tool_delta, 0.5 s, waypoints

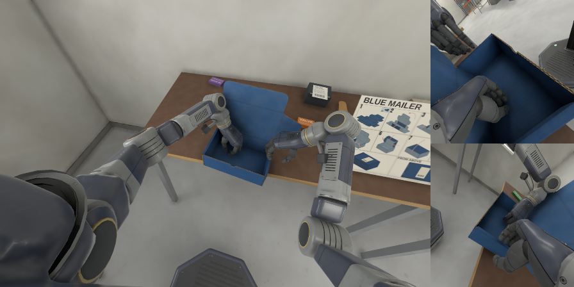R 234 551 367, -1 100 0, -92 -1 39, 37, tips 15 22 124, 21 73 126, 4 73 126, -12 73 122, -28 74 110. L 59 638 463, -13 99 2, -86 -13 49, 6, tips 15 -36 124, 21 -58 125, 4 -57 125, -13 -58 122, -27 -60 109. Base. Camera 1436, 0 78 62, 100 0 0

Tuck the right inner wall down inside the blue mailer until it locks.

R500500490501500500499t500501500i500499500m500499499r500500500l500500500 L502501516498501500512t500500500i501492503m500484506r500500500l500500500 B500500500
